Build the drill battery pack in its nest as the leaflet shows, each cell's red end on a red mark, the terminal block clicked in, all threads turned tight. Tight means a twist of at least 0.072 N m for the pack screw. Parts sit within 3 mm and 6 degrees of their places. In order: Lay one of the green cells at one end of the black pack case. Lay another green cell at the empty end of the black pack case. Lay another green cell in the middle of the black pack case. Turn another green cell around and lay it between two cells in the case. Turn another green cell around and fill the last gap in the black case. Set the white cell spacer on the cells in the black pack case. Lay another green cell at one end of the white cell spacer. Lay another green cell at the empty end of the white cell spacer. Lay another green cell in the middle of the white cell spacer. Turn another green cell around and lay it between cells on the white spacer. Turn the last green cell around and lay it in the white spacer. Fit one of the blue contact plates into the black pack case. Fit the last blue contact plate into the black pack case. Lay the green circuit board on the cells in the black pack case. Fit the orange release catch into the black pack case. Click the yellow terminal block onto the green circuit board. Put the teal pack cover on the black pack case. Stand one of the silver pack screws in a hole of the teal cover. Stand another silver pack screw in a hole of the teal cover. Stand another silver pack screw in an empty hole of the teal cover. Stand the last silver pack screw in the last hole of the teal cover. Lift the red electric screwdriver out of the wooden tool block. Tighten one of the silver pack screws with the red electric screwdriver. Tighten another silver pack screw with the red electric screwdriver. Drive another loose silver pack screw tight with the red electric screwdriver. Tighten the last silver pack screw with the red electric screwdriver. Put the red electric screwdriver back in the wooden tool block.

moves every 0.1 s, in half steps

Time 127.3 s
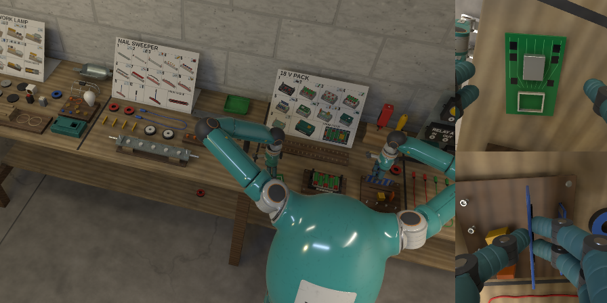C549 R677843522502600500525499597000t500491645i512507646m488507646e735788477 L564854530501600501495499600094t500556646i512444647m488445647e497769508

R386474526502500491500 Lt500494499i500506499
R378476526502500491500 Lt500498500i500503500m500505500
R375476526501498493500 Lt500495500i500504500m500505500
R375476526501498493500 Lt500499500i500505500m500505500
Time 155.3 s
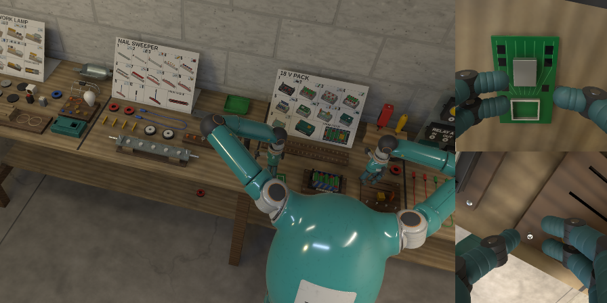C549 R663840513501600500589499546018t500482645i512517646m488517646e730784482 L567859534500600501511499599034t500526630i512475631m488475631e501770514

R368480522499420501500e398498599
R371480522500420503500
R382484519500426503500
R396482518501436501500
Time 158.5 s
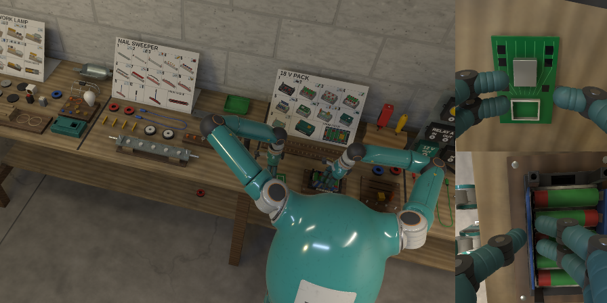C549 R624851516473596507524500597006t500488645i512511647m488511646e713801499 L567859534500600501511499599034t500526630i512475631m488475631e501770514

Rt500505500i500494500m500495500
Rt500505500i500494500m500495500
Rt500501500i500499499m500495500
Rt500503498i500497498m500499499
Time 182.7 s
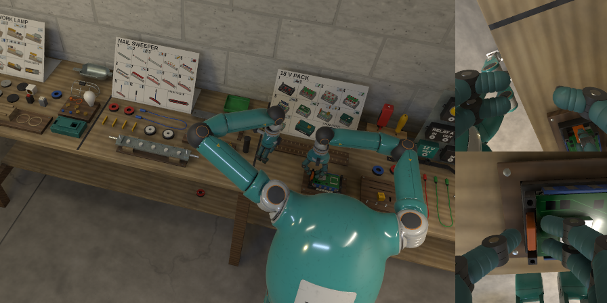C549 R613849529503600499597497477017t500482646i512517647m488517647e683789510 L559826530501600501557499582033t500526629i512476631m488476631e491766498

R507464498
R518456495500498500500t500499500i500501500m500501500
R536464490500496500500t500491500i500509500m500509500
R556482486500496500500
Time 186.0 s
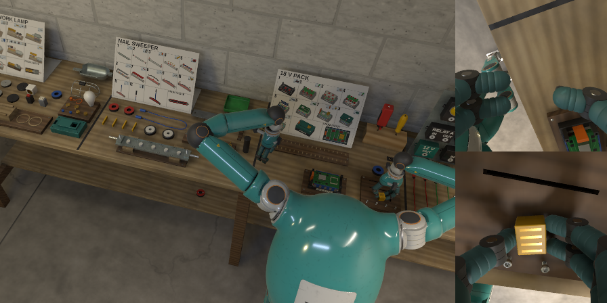C549 R687859508500600500600500498023t500480646i512519648m488520647e743789461 L559826530501600501557499582033t500526629i512476631m488476631e491766498

Rt500515494i500488495m500489496
Rt500529485i500477490m500478491
Rt500538476i500470484m500471485
Rt500537477i500470485m500471486
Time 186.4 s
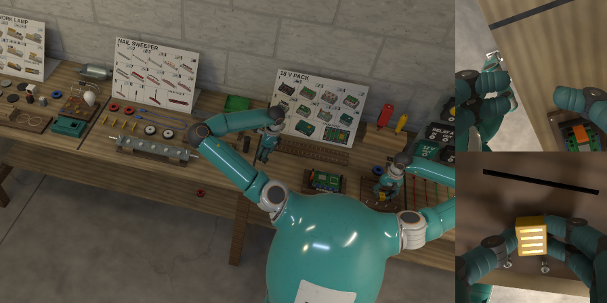C549 R687859508500600500600500498019t500482644i512518647m488519646e743789461 L559826530501600501557499582033t500526629i512476631m488476631e491766498

Rt500536478
Ri500469485m500470486
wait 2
R496488502
R486474503500502500500
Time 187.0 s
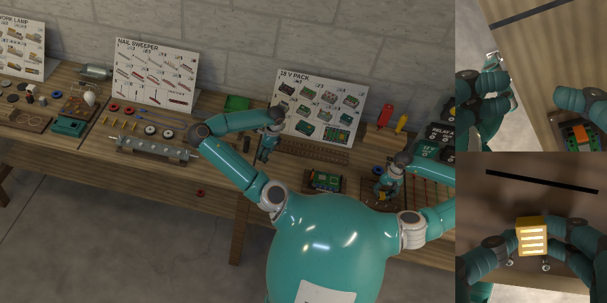C549 R686857508500600500600500497019t500482644i512518647m488519646e743789461 L559826530501600501557499582033t500526629i512476631m488476631e491766498

R461470510499506499500
R434472518499508499500
R405476529500512497500
R387480534500514497500
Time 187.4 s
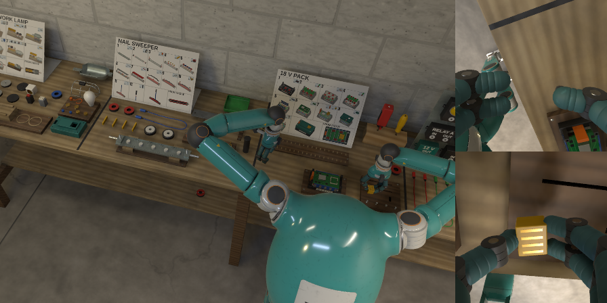C549 R670852513502600500600498490019t500482644i512518647m488519646e736789474 L559826530500600501557499582033t500526629i512476631m488476631e491766498

R374482536500514497500e410500613
R375482535500514497500e402494600
R384484532501514499500e402494583
R401486528501512499500e409494563
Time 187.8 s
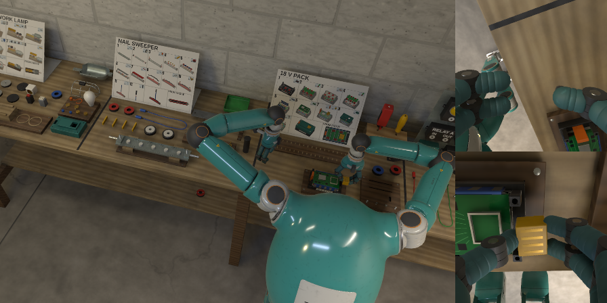C549 R644848521504600499598496480019t500482644i512518647m488519646e715789497 L559826530500600501557499582033t500526629i512476631m488476631e491766498

R430490520500508500500
R455492513500506500500
R480498506
hold
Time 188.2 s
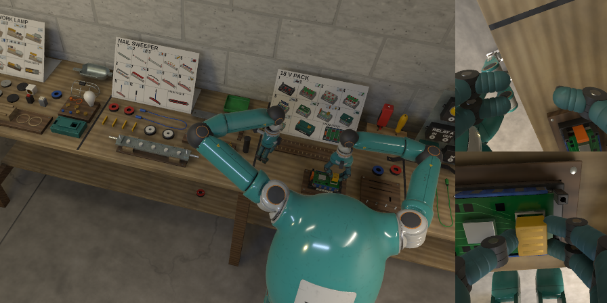C549 R636847523504600499597495476019t500482644i512518647m488519646e705788503 L559826530501600501557499582033t500526629i512476631m488476631e491766498

hold
hold
R499504499487502493500
R496508499475504485500
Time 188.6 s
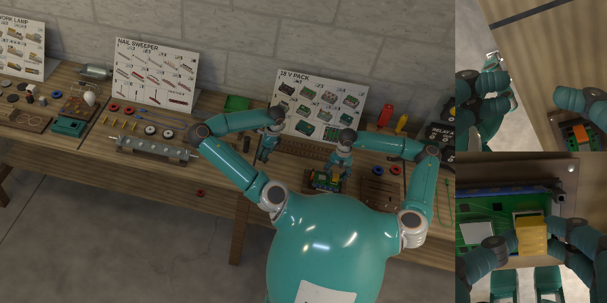C549 R636847523507599493597491476019t500482644i512518647m488519646e703789503 L559826530501600501557499582033t500526629i512476631m488476631e491766498

R496510499481502488500t500535479m500470485
R500510500
R501506499
R500502500
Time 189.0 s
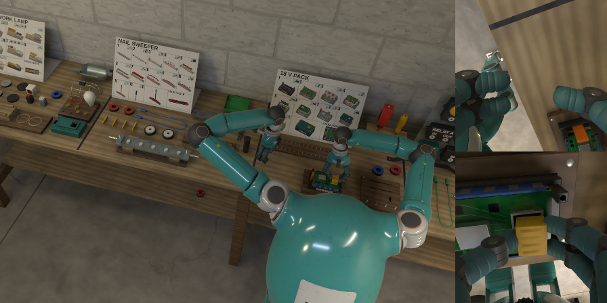C549 R636849523511599487596486476019t500482644i512518647m488519646e699790505 L559826530501600501557499582033t500526629i512476631m488476631e491766498

R496502504
R495502506
R497500503507500504500
R501500501514500508500
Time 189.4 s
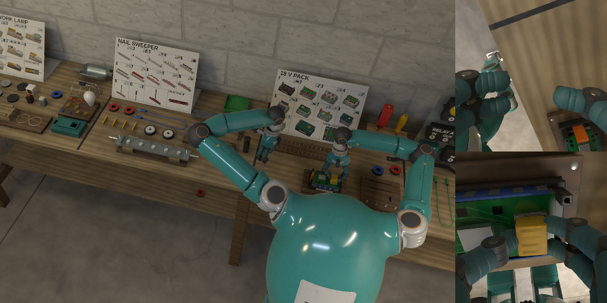C549 R635849524509599491596489475019t500482644i512518647m488519646e699790505 L559826530501600501557499582033t500526629i512476631m488476631e491766498

R501500499516498509500
R501502496515498511500
hold
R501504499
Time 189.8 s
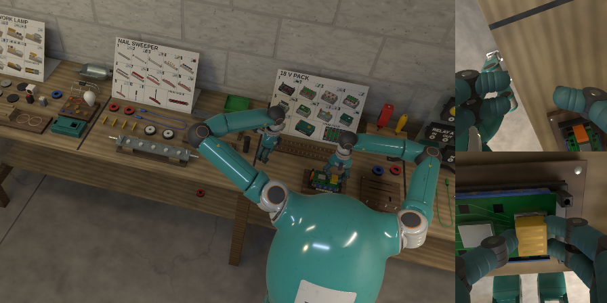C549 R635850523504600499597496475019t500482644i512518647m488519646e704790503 L559826530501600501557499582033t500526629i512476631m488476631e491766498

R501504499500500500500
R500504497
hold
hold
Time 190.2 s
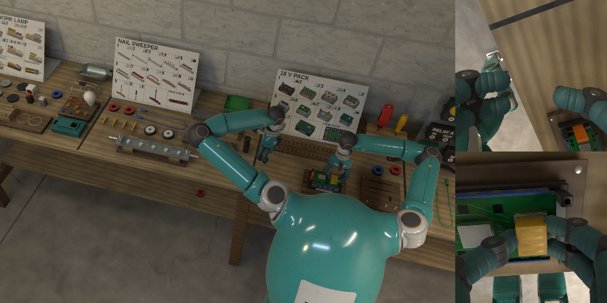C549 R635850523504600499597496475019t500482644i512518647m488519646e705790503 L559826530501600501557499582033t500526629i512476631m488476631e491766498

R501502499
hold
hold
R501508499
R501514499
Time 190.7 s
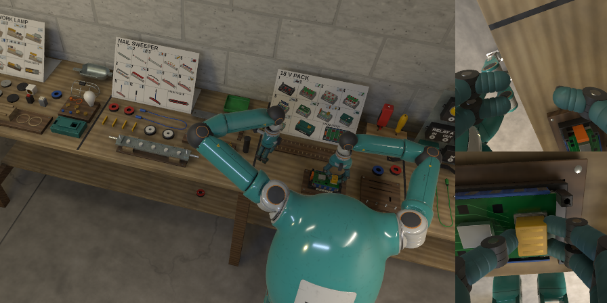C549 R635850523504600499597496475019t500482644i512518647m488519646e705790503 L559826530501600501557499582033t500526629i512476631m488476631e491766498

R501518499t500534480i500469484
R501522499
R501526499t500536478i500470485m500471486
R501528499
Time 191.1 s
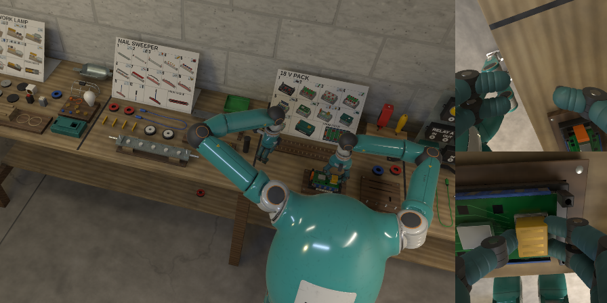C549 R635851523504600500597496475019t500483644i512519646m488519646e705791503 L559826529501600501557499582033t500526629i512476631m488476631e491766498

R503530497
R503528497
R503528497
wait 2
R503520497
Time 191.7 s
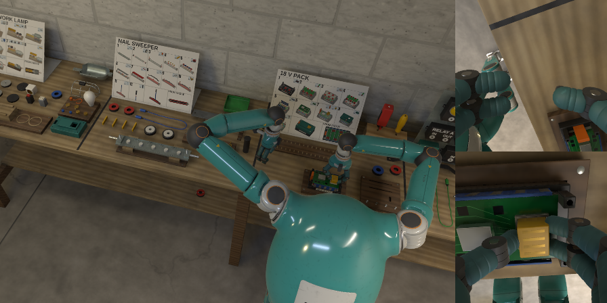C549 R635851523504600500597496475019t500484643i512520646m488520646e705791503 L559826529501600501557499582033t500526629i512476631m488476631e491766498

R503512497t500534480
R503506497
R503500497
R501498499
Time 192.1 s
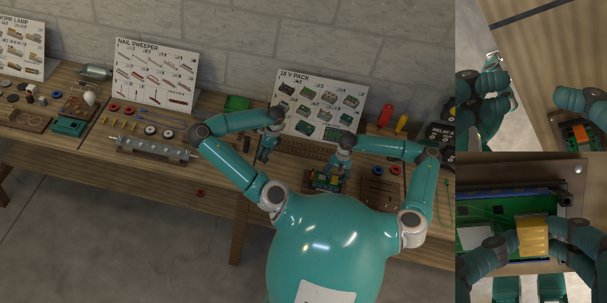C549 R636850523504600499597496475019t500483644i512519646m488520646e705791503 L559826530501600501557499582033t500526629i512476631m488476631e491766498

R501496499
R500496500
hold
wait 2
R500502500
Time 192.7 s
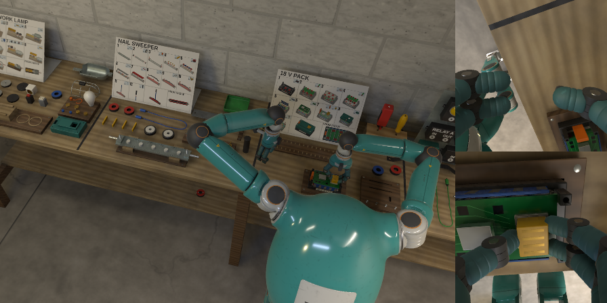C549 R636850523504600499597496475019t500483644i512519646m488520646e705790503 L559826530501600501557499582033t500526629i512476631m488476631e491766498

R499504499t500527486i500476491m500477491
Rt500510497i500491498m500492498
Rt500499500i500501500m500501500
R500502500t500498500i500502500m500502500
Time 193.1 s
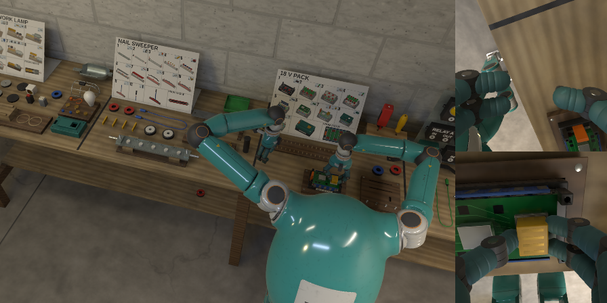C549 R635850523504600499597496475021t500482644i512520647m488520646e705791503 L559826530501600501557499582033t500526629i512476631m488476631e491766498

Rt500497500i500503500m500503500
Rt500497500i500503500m500503500
hold
Rt500497500
Rt500497500i500501500
Rt500497501i500501500m500501500
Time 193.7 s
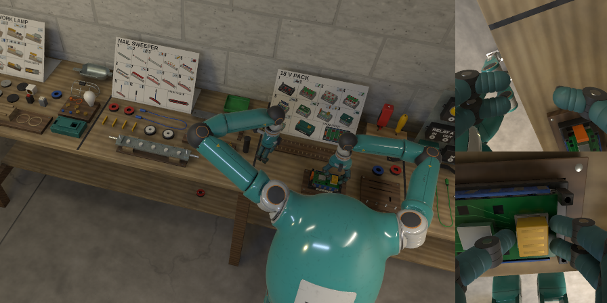C549 R635851523504600499597496476031t500476645i512524647m488524646e705791503 L559826530501600501557499582033t500526629i512476631m488476631e491766498

Rt500497501i500501500
hold
hold
R500488500
R500474500
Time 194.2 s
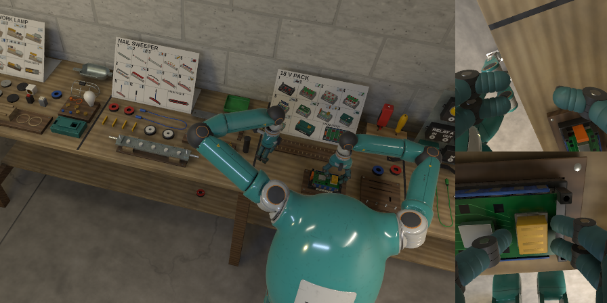C549 R635849523504600499597496476034t500474645i512525647m488525646e705790503 L559826530501600501557499582033t500526629i512476631m488476631e491766498

R500462500500496500500
R499458499500490500500t500496500i500504500m500504500
R496464502500476500500t500487500i500512500m500512500
R492476503500460500500t500480500i500520500m500520500
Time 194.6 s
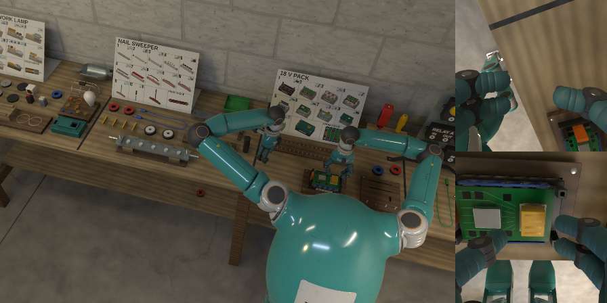C549 R635841523504600500599496488047t500467646i512531647m488531647e704786503 L559826530501600501557499582033t500526629i512476631m488476631e491766498

R486488503500438500500
R480496504500420503500
R479500505500412503500e486504506
R480502506499410501500
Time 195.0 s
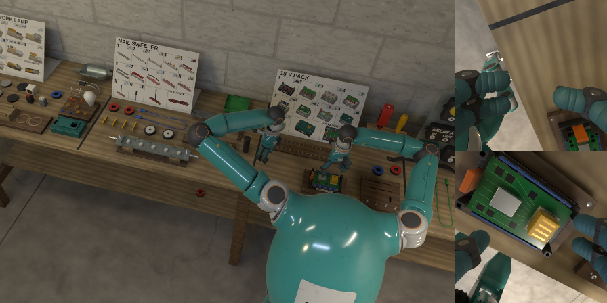C549 R631840524502600501589497546074t500454646i512545647m488545646e702787504 L559826530501600501557499582033t500526629i512476631m488476631e491766498

R479502505499408501500
R479504505497408503500
R480502506499416501500
R483502504499430501500
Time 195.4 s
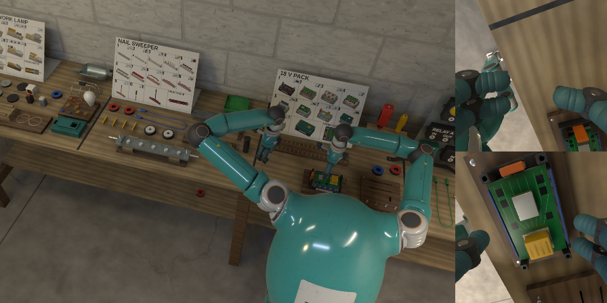C549 R626840525501600500543499590074t500454646i512545647m488545646e698789506 L559826530501600501557499582033t500526629i512476631m488476631e491766498

R489502503499450501500
R493502502500470500500
R497500500500486500500
hold
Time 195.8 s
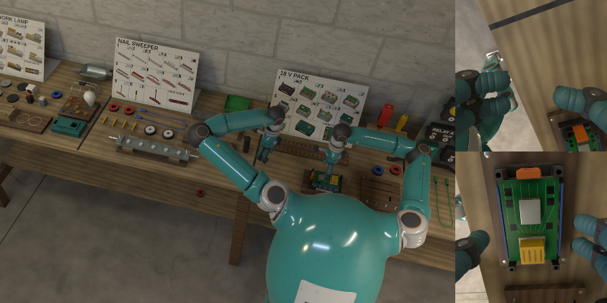C549 R625840525500600500524500597074t500454646i512545647m488545646e696790507 L559826530501600501557499582033t500526629i512476631m488476631e491766498

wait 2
Rt500498500i500502500m500502500
Rt500491502i500509501m500509502
Rt500485503i500519502m500518502
Rt500477500i500523500m500524500
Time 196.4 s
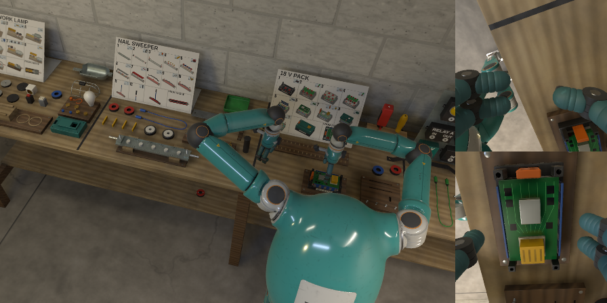C549 R625840525500600500525500597091t500446647i512554648m488554648e696790506 L559826530501600501557499582033t500526629i512476631m488476631e491766498

Rt500479498i500520498m500519498
Rm500512498
Ri500506499
hold
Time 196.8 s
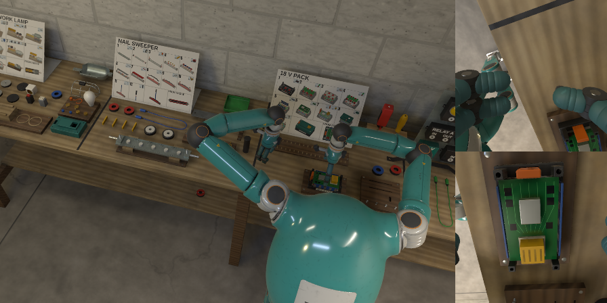C549 R625840525500600500525500597126t500425645i512573647m488573647e696790506 L559826530501600501557499582033t500526629i512476631m488476631e491766498

hold
R513496495500498500500t500509500i500490500m500491500
R531492490t500513500i500488500m500488500
R559484481500496500500t500512500i500489500m500488500
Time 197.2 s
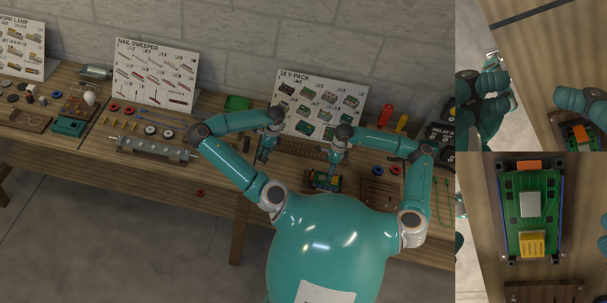C549 R628840524500600500524500597117t500432646i512566647m488566647e699790505 L559826530501600501557499582033t500526629i512476631m488476631e491766498

R582478470500492500500t500509500i500490500m500490500
R602472463500490500500t500507500i500496500m500496500
R612468461500490500500i500496500m500496500e598480429
R617466458499490499500t500499500i500498500m500497500e598476417
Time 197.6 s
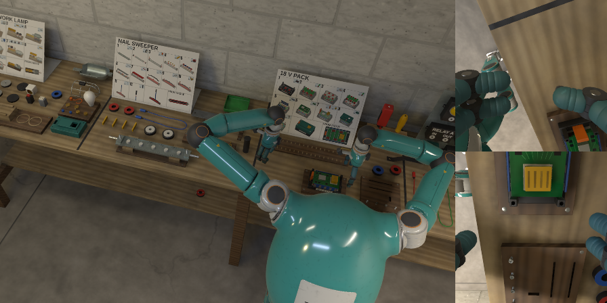C549 R649834517500600500517500598099t500442646i512558647m488558647e719787493 L559826530501600501557499582033t500526629i512476631m488476631e491766498

R614468458500490497500t500511502i500486501m500485501e590480409
R606470462500490497500t500501500i500500499m500499500e578484406
R591472467499490499500t500516500i500488500m500488500e561486413
R566482476t500496498i500505499m500506499e540492436
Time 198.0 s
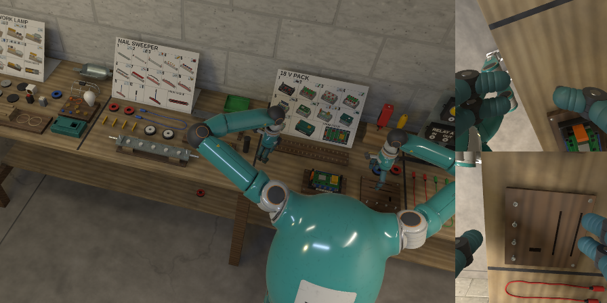C549 R669828509500600501511499599087t500447647i512552647m488551647e736783473 L559826530501600501557499582033t500526629i512476631m488476631e491766498

R540488486499496499500t500495499e521490459
R518496495
hold
hold
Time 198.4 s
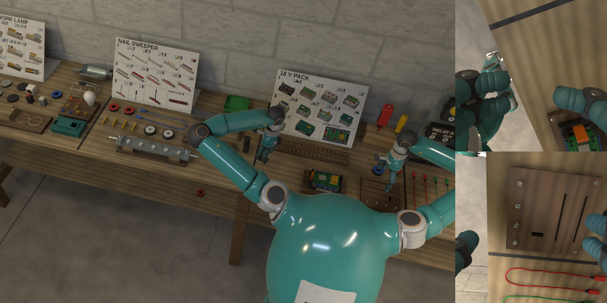C549 R677826506500600500508500600095t500443646i512555647m488555647e739782468 L559826530501600501557499582033t500526629i512476631m488476631e491766498

hold
hold
B500502500
B500504500
B500506500
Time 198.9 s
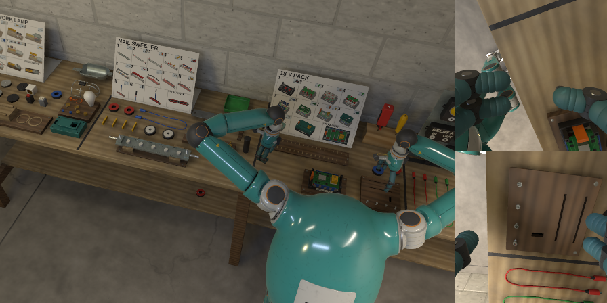C549 R676826506500600500508500600095t500443646i512556647m488555647e738782468 L559826530500600501557499582033t500526629i512476631m488476631e490766499

B500507500
B500509500
B500511500
B500513500
